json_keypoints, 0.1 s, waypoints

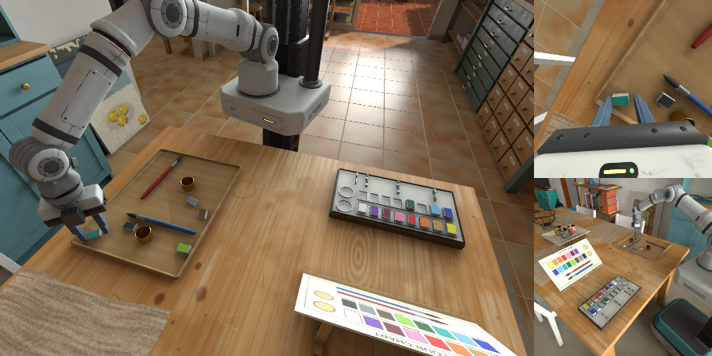R 756 -25 26, 1 0 -100, -82 57 -1, 38. Camera 866 519 574, -62 -36 -70, -52 86 1
{"arm": {"points": [755.1, -24.7, 146.4, 779.9, -41.6, 26.6, 732.0, -8.2, 26.2]}}

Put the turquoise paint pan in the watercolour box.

{"arm": {"points": [756.0, -25.5, 144.6, 780.1, -42.2, 24.6, 732.1, -8.9, 24.5]}}
